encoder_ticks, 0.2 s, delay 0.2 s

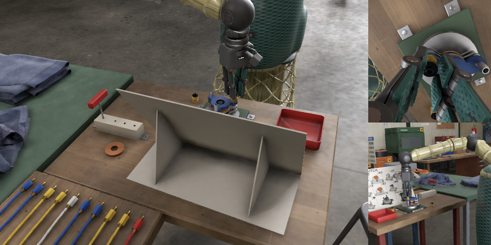R joints 121 17 69 93 119 79 22, 723 82 116, 1 0 -100, 72 -69 1, 17. Torso joints 426. Camera 1534 290 658, -71 -34 -62, -38 92 -7
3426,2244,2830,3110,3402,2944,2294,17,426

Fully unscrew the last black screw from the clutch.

3371,2262,2903,3110,3348,2995,1763,0,426
